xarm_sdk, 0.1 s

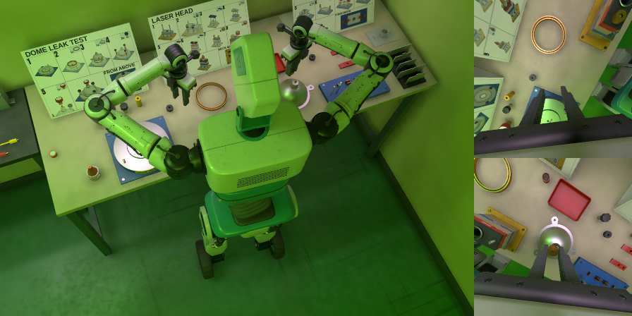R 429 -299 1019, 0 -1 -100, 48 -88 1, 25. L 391 166 1044, 0 0 -100, -80 -60 0, 40. Base. Camera -540 285 2506, 39 -16 -91, -28 -96 5
right.set_servo_cartesian([428.7, -299.1, 1019.2, 179.5, 0.1, 28.5])
right.set_gripper_position(166)
left.set_servo_cartesian([391.1, 166.5, 1043.7, 179.8, 0.1, -53.1])
left.set_gripper_position(263)
base.move(0.0, 0.0, 0.0)

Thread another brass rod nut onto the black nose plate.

right.set_servo_cartesian([408.0, -255.5, 1025.4, 180.1, 0.1, 38.1])
right.set_gripper_position(84)
left.set_servo_cartesian([391.2, 166.7, 1043.5, 179.8, 0.1, -53.0])
